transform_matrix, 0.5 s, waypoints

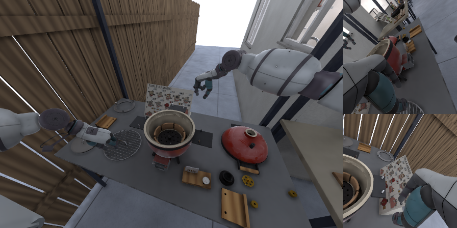R 817 17 362, 1 1 -100, 50 87 1, 17, tips 21 32 153, 23 84 155, 9 54 93. L 411 422 215, 17 1 -99, -33 94 -5, 17, tips 22 -32 153, 23 -84 155, 9 -54 92. Base. Head 16 41. Camera 180 20 734, 72 21 -66, 28 -96 0
right matrix: -0.867 0.498 0.008 0.817 0.498 0.867 0.010 0.017 -0.002 0.013 -1.000 0.362; gripper: 0.017; thumb: 0.021 0.032 0.153; index: 0.023 0.084 0.155; middle: 0.009 0.054 0.093
left matrix: -0.927 -0.334 0.171 0.411 -0.337 0.941 0.008 0.422 -0.164 -0.050 -0.985 0.215; gripper: 0.017; thumb: 0.022 -0.032 0.153; index: 0.023 -0.084 0.155; middle: 0.009 -0.054 0.092
base: 0.000 0.000 0.000
head: 0.287 0.721

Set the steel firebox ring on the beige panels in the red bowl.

right matrix: -0.867 0.498 0.004 0.820 0.498 0.867 0.005 0.021 -0.001 0.007 -1.000 0.360; index: 0.023 0.084 0.154; middle: 0.008 0.054 0.093
left matrix: -0.928 -0.333 0.168 0.414 -0.338 0.941 0.005 0.424 -0.160 -0.052 -0.986 0.213; thumb: 0.022 -0.031 0.153
base: 0.074 0.044 0.210
head: 0.286 0.721
